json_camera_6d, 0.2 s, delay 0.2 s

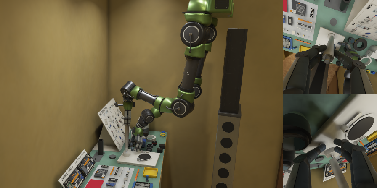R -47 362 1770, -20 94 -29, 63 -10 -77, 20, tips 0 -19 145, 12 18 146, -12 18 146. L -88 179 1680, -5 98 18, -5 -18 98, 13, tips 0 15 143, 12 -16 146, -12 -14 146. Base. Camera 1591, 3 -97 -23
{"right": {"position": [-0.047, 0.362, 1.770], "rotation": [0.748, 0.338, 0.571, 0.632, -0.102, -0.768], "gripper": 0.020, "thumb": [0.000, -0.019, 0.145], "index": [0.012, 0.018, 0.146], "middle": [-0.012, 0.018, 0.146]}, "left": {"position": [-0.088, 0.179, 1.680], "rotation": [-0.998, -0.037, -0.056, -0.048, -0.180, 0.982], "gripper": 0.013, "thumb": [0.000, 0.015, 0.143], "index": [0.012, -0.016, 0.146], "middle": [-0.012, -0.014, 0.146]}, "base": [0.000, 0.000, 0.000]}

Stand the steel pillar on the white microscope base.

{"right": {"position": [-0.042, 0.373, 1.774], "rotation": [0.759, 0.320, 0.567, 0.625, -0.115, -0.772], "gripper": 0.040, "thumb": [0.000, -0.040, 0.148], "index": [0.012, 0.018, 0.146], "middle": [-0.012, 0.018, 0.146]}, "left": {"position": [-0.089, 0.176, 1.679], "rotation": [-0.972, 0.005, -0.236, -0.233, -0.178, 0.956], "gripper": 0.000, "thumb": [0.000, -0.017, 0.125], "index": [0.012, 0.014, 0.132], "middle": [-0.012, 0.013, 0.132]}, "base": [0.000, 0.000, 0.000]}
